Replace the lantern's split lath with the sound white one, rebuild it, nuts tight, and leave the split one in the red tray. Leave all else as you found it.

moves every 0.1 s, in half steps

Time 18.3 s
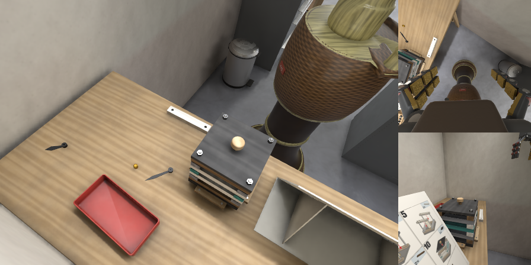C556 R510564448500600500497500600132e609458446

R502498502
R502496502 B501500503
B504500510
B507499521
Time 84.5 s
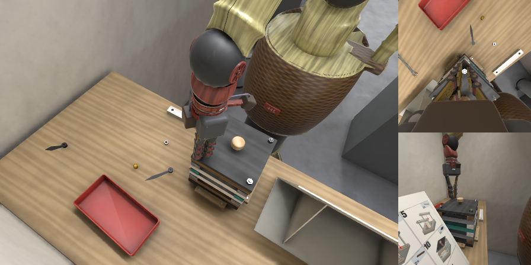C556 R508621325500600500462500592012e558476378

R503496504500378498500
R503496504502378498500
R503496504502378500500
R503496504500378500500
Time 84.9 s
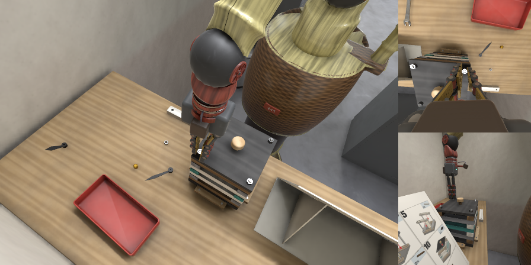C556 R508621325500600500405500530012e558476378

R503496504500378498500
R501496504500378498500
R501496504500378500500
R501496504500378500500
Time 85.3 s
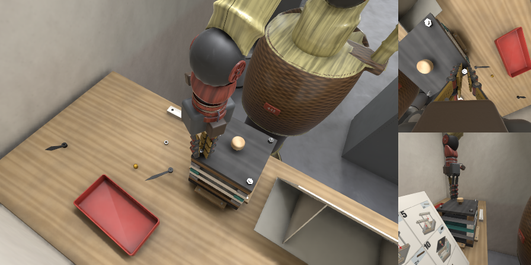C556 R508621325500600499416500446012e558476378

R501496504502378500500
R501496504502378500500
R501496504500386500510
R501496504500426500507
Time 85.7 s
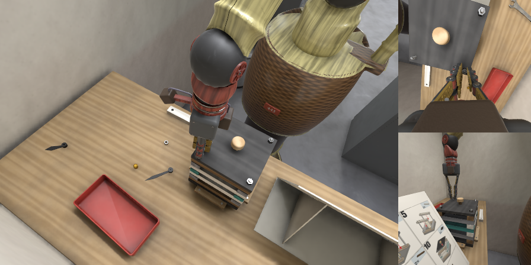C556 R508621325500600500485500401012e558476378

R500496502500470500500
hold
hold
hold
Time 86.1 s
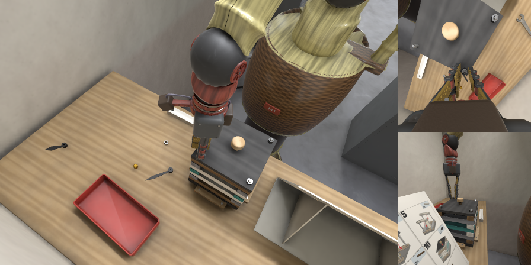C556 R508621325500600500498500400020e558476378

R500498502
hold
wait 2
R501496504500550500500
R501496504500600500500
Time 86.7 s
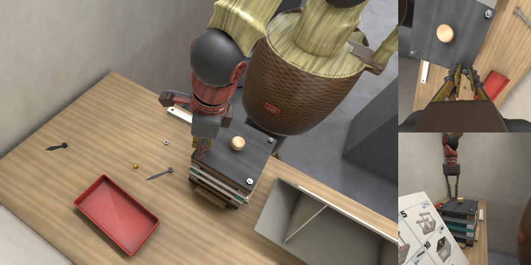C556 R508621325500600500476500403020e558476378

R500498502500624500500
R500498502500624502500
R500498502500626502500
R500496502500626502500
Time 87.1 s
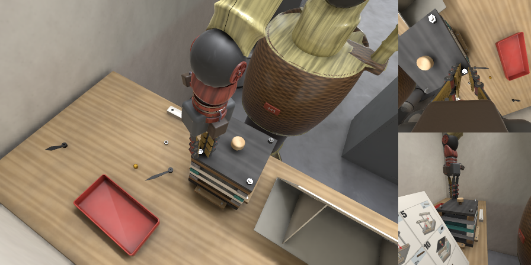C556 R508621325500600500409500458020e558476378

R500496502498626500500
R500496502498624500500
R501496504500626500500
R501496504500626500500
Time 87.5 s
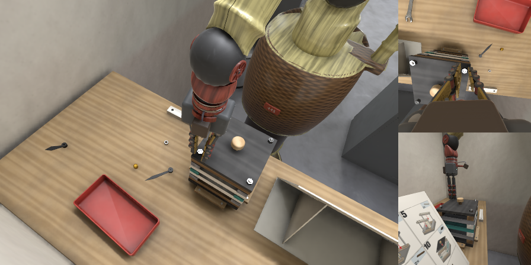C556 R508621325500600500411500545020e558476378

R500498502500626500500
R502498502500624500500
R502498502500624500500
R500496502500626502500
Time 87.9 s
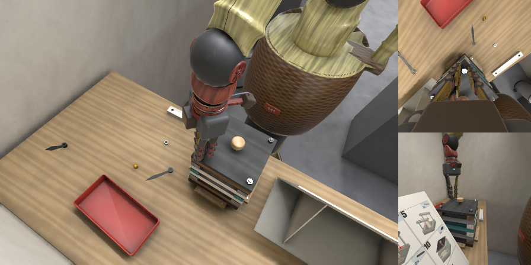C556 R508621325500600500479500598020e558476378

R500496502500626502500
R500496502500626500500
R501496504500626500500
R501498504500626500500
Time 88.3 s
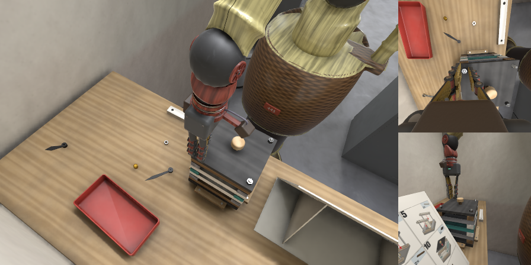C556 R508621325500600500564499577020e558476378

R500498502498624502500
R500498502498624502500
R500496502500626502500
R502496502500624500489
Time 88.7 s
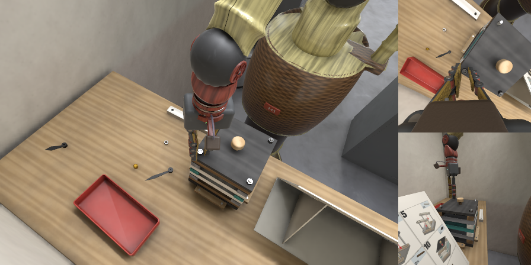C556 R508621325500600500600500499020e558476378

R500496502500610500500
R500496502500588500500
R500496502500552500500
hold
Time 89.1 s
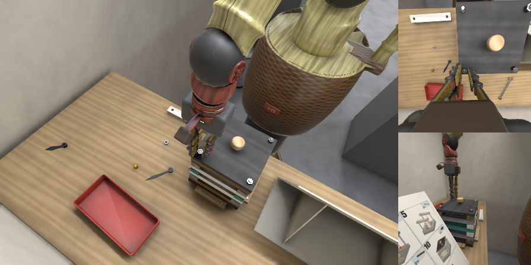C556 R508621325500600500586500449014e558476378

hold
hold
hold
R501498504500500500496
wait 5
R501498504500454500500
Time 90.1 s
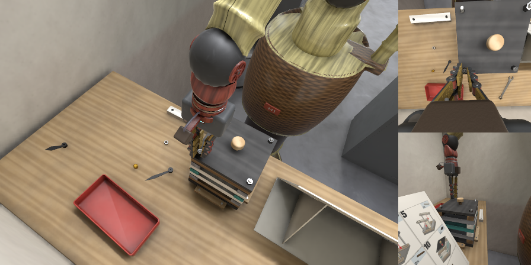C556 R508621325500600500586500449012e558476378

R501498504500406500500
R500498502500380500500
R500498502500380500500
R500498502500380500500
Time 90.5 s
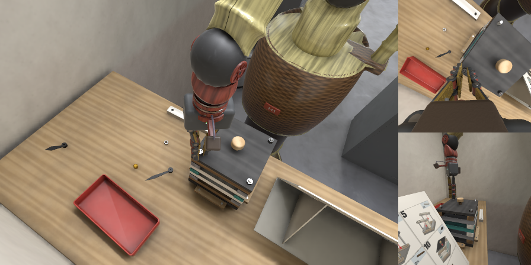C556 R508621325500600500598500521012e558476378

R500498502500380498500
R500498502500380498500
R500498502500380498500
R500498502500380500500
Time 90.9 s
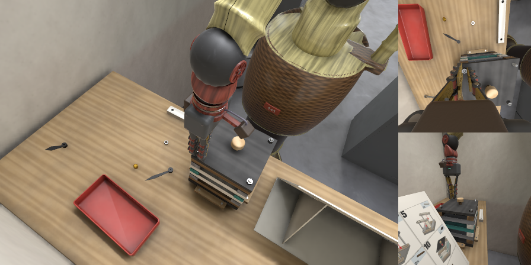C556 R508621325500600500548500588012e558476378

R500498502500380500500
R500498502500380498500
R500498502500380498500
R500498502500380500500
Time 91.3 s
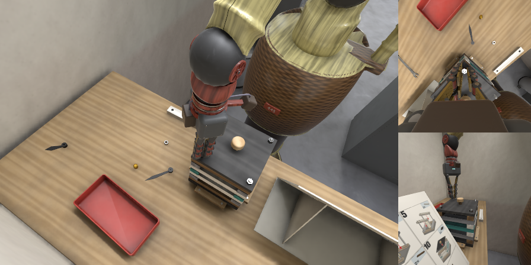C556 R508621325500600500465500594012e558476378

R502498502500380500500
R502498502500380500500
R502498502500380498500
R502498502500378498500
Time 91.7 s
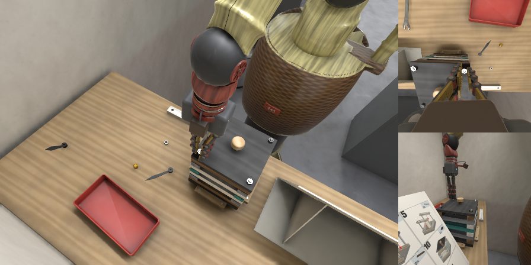C556 R508621325500600500406500535012e558476378

R502498502500380500500
R502498502500380500500
R502498502500380500500
R503498504500380498500
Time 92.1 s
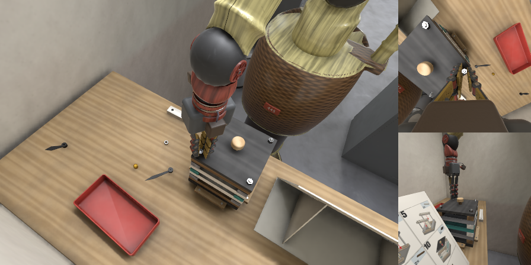C556 R508621325500600500412500452012e558476378

R503498504500380500500
R503498504500380500500
R502498502500380500500
R500496502502380498500
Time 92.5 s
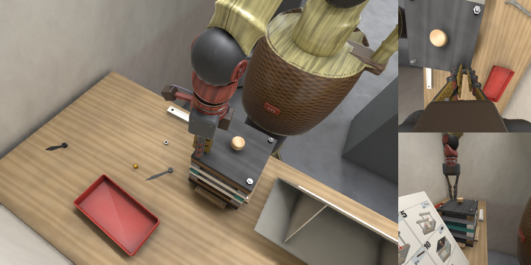C556 R508621325500600500479500402012e558476378

R501496504500388500500
R501496504500426500500
R500494502
hold
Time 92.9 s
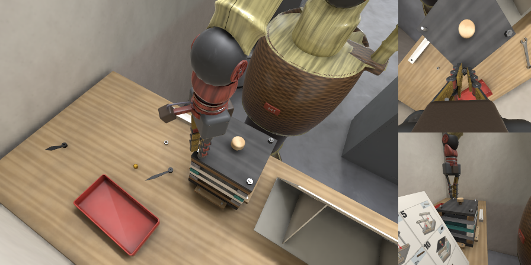C556 R508620325500600500533500405012e558476378

hold
hold
R501486504
R499474504
R491462510500506500500
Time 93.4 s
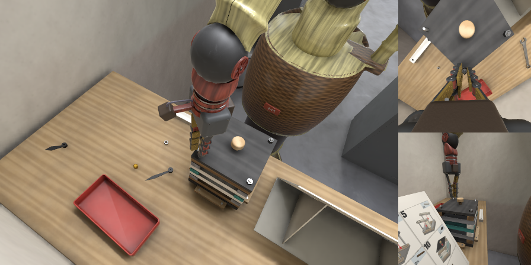C556 R508618325500600500532500405012e559475379

R480460516500514500500
R460470527500536500500
R440484539500560500500
R427500549500584500500
